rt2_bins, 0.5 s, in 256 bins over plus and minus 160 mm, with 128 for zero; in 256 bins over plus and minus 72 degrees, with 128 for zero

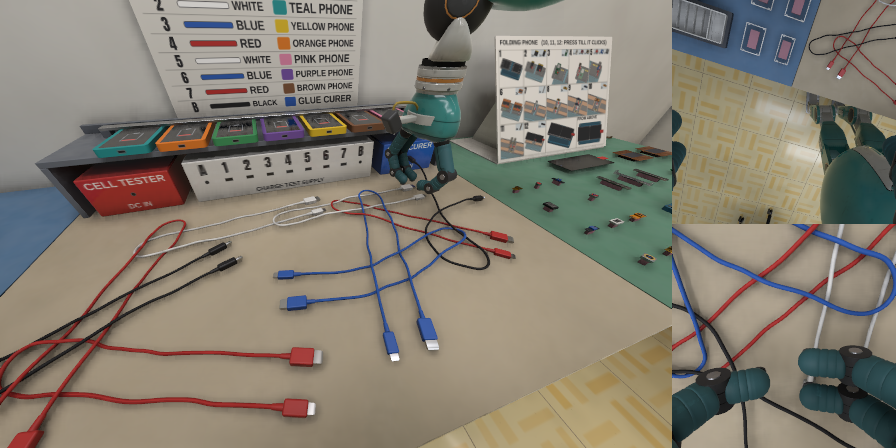R 406 -350 55, -1 0 -100, 100 -4 -1, 16, tips 0 -17 129, 12 16 130, -12 16 130. L 346 330 490, 0 0 -100, 0 -100 0, 126, tips 0 75 145, 12 -74 147, -12 -74 147. Base. Head -32 39. Camera 181 -46 254, 66 -41 -63, -53 -85 0

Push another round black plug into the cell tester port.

0 165 226 125 128 128 114 220 128 128 128 128 128 128 128 128 128 128 128 128 128 128 128 0 128 128 128 128 128 128 128 128 128 128 128 128 128 128
